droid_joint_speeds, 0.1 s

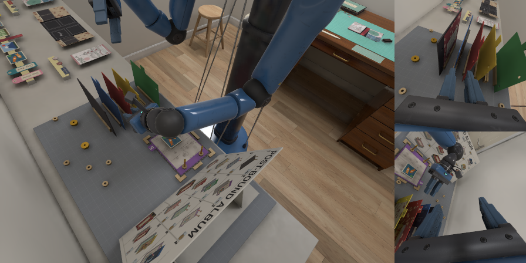R joints 23 6 139 68 -107 64, 450 -158 363, 47 76 -45, 39 28 88, 75. L joints -11 8 95 53 -82 114, 501 -43 139, 11 -83 -55, -99 -16 4, 22. Torso joints 717. Base. Camera 651 391 670, -43 -37 -82, -74 67 8

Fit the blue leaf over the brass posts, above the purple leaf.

[0.00, 0.00, 0.01, 0.00, 0.00, 0.01, 0.20, -0.11, 0.39, -0.62, 0.32, -0.01, -0.53, 0.77, 0.000, 0.000, 0.000, 0.00]
